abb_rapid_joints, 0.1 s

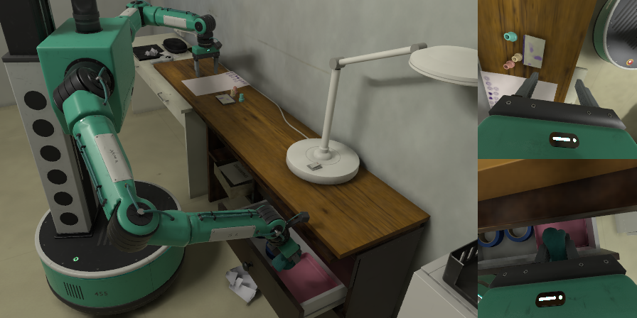R joints 39 56 -60 83 67 -43 -1, 653 -411 166, 45 20 -87, 40 -92 -1, 28. L joints 72 88 -71 127 90 -91 -27, 407 432 439, 1 0 -100, -91 -41 -1, 77. Torso joints 372. Camera 401 -1255 1080, 8 83 -55, 100 -8 2
T_ROB_R: MoveAbsJ [39.3,56.2,-60.0,82.6,66.8,-43.4,-1.3], vmax, fine, tool0;
T_ROB_R: g_MoveTo 27.9;
T_ROB_L: MoveAbsJ [72.1,88.2,-70.8,127.3,89.7,-90.8,-27.0], vmax, fine, tool0;
T_ROB_L: g_MoveTo 77.2;
Set_torso [371.7];

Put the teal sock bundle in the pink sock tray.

T_ROB_R: MoveAbsJ [38.9,51.1,-60.2,74.8,67.1,-39.6,-5.6], vmax, fine, tool0;
T_ROB_R: g_MoveTo 27.7;
